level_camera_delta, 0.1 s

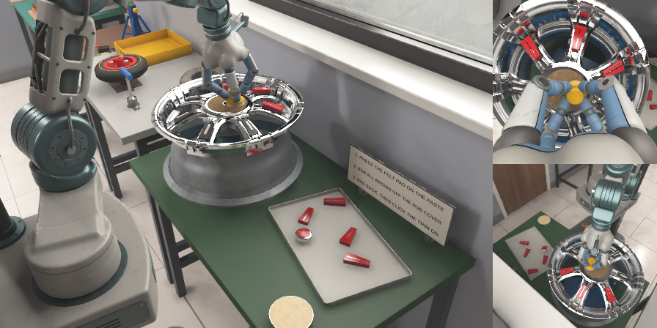R -63 497 1015, 12 97 20, 20 17 -96, 24, tips 0 -20 156, 21 0 156, 0 22 157, -21 0 156. Base. Camera 747, -4 58 82, 100 7 0

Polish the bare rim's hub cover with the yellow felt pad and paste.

R495503525500500500485t500522488i462502473m499459469r539502472 B500500500
